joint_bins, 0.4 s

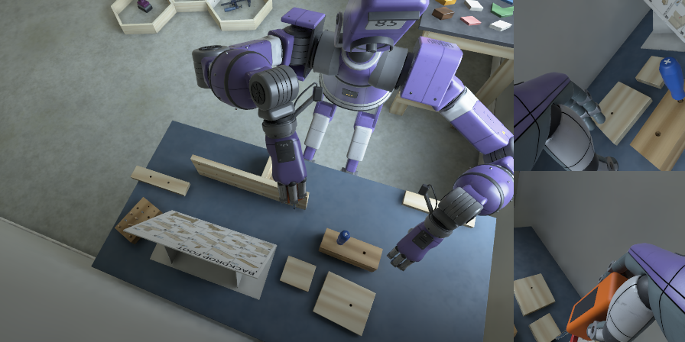R joints 142 29 -73 86 93 -86 33, 527 -32 521, 1 5 -100, 87 50 4, 35, tips 10 25 123, 20 74 125, 4 77 125, -13 76 122. L joints 61 65 -24 115 70 -74 10, 497 278 224, 0 0 -100, -91 42 0, 45, tips 15 -17 124, 21 -77 126, 4 -76 125, -13 -77 122. Torso joints 424. Base. Camera 792 45 1194, -35 -22 -91, -38 92 -8

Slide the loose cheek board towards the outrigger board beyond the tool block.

128 128 128 128 128 128 128 53 128 128 128 128 128 128 128 128 128 128 128 128 128 128 128 128 128 128 128 173 128 140 129 128 113 126 128 120 128 128 124 128 128 128 128 128
